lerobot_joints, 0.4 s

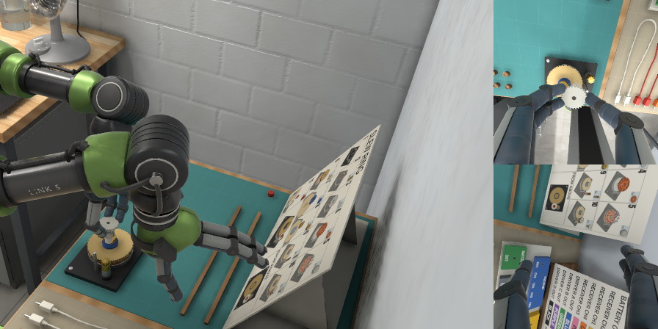R joints -17 20 88 0 -109 0, 639 -48 234, 59 19 -78, 75 23 62, 126, tips 0 -75 146, 12 74 147, -12 74 147. L joints -10 -8 104 39 -90 99, 400 93 124, 0 1 -100, -6 -100 -1, 27, tips 0 22 145, 12 -23 147, -12 -23 147. Torso joints 839. Camera 736 -551 854, -11 77 -62, 97 23 11
{"right_j1.pos": -17.1, "right_j2.pos": 19.5, "right_j3.pos": 87.7, "right_j4.pos": 0.2, "right_j5.pos": -108.6, "right_j6.pos": -0.5, "right_grip.pos": 100, "right_thumb_x.pos": 0.0, "right_thumb_y.pos": -74.9, "right_thumb_z.pos": 145.6, "right_index_x.pos": 11.5, "right_index_y.pos": 73.7, "right_index_z.pos": 146.7, "right_middle_x.pos": -11.5, "right_middle_y.pos": 73.7, "right_middle_z.pos": 146.7, "left_j1.pos": -10.3, "left_j2.pos": -8.3, "left_j3.pos": 104.0, "left_j4.pos": 39.4, "left_j5.pos": -90.1, "left_j6.pos": 98.7, "left_grip.pos": 21, "left_thumb_x.pos": 0.0, "left_thumb_y.pos": 21.6, "left_thumb_z.pos": 144.9, "left_index_x.pos": 11.5, "left_index_y.pos": -22.5, "left_index_z.pos": 146.5, "left_middle_x.pos": -11.5, "left_middle_y.pos": -22.7, "left_middle_z.pos": 146.6, "t1.pos": 839.0}

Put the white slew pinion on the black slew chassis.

{"right_j1.pos": -17.1, "right_j2.pos": 19.5, "right_j3.pos": 87.7, "right_j4.pos": 0.2, "right_j5.pos": -108.6, "right_j6.pos": -0.5, "right_grip.pos": 100, "right_thumb_x.pos": 0.0, "right_thumb_y.pos": -74.8, "right_thumb_z.pos": 145.6, "right_index_x.pos": 11.5, "right_index_y.pos": 73.6, "right_index_z.pos": 146.8, "right_middle_x.pos": -11.5, "right_middle_y.pos": 73.6, "right_middle_z.pos": 146.7, "left_j1.pos": -15.1, "left_j2.pos": -10.0, "left_j3.pos": 104.7, "left_j4.pos": 39.6, "left_j5.pos": -87.0, "left_j6.pos": 100.5, "left_grip.pos": 10, "left_thumb_x.pos": 0.0, "left_thumb_y.pos": 15.6, "left_thumb_z.pos": 143.3, "left_index_x.pos": 11.5, "left_index_y.pos": -17.7, "left_index_z.pos": 145.1, "left_middle_x.pos": -11.5, "left_middle_y.pos": -17.6, "left_middle_z.pos": 145.7, "t1.pos": 839.0}
